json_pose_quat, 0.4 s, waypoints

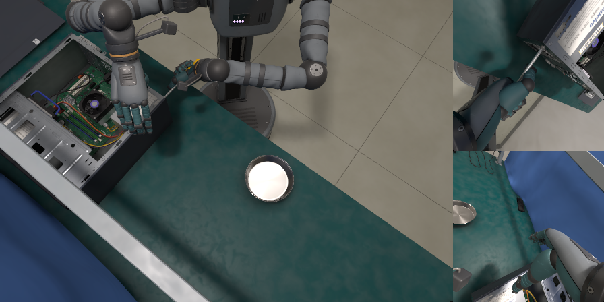R 403 -304 308, 0 0 -100, 100 0 0, 96, tips 15 -12 123, 21 106 124, 4 106 125, -13 107 122, -28 104 102. L 156 -242 142, -83 -55 -12, -20 8 98, 0, tips 67 -89 57, 21 -42 63, 6 -41 67, -7 -33 64, -13 -30 60. Camera 807 -176 1034, -35 7 -93, 13 99 2
{"right": {"position": [0.403, -0.304, 0.308], "rotation": [0.002, -0.707, -0.707, 0.000], "gripper": 0.096, "thumb": [0.015, -0.012, 0.123], "index": [0.021, 0.106, 0.124], "middle": [0.004, 0.106, 0.125], "ring": [-0.013, 0.107, 0.122], "little": [-0.028, 0.104, 0.102]}, "left": {"position": [0.156, -0.242, 0.142], "rotation": [0.609, 0.626, -0.412, -0.259], "gripper": 0.000, "thumb": [0.067, -0.089, 0.057], "index": [0.021, -0.042, 0.063], "middle": [0.006, -0.041, 0.067], "ring": [-0.007, -0.033, 0.064], "little": [-0.013, -0.030, 0.060]}}

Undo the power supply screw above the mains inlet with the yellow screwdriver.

{"right": {"position": [0.402, -0.304, 0.308]}, "left": {"position": [0.167, -0.234, 0.187], "rotation": [0.832, 0.360, -0.302, -0.295], "thumb": [0.062, -0.093, 0.054], "index": [0.021, -0.044, 0.063], "middle": [0.007, -0.037, 0.059], "ring": [-0.010, -0.035, 0.060], "little": [-0.011, -0.030, 0.060]}}
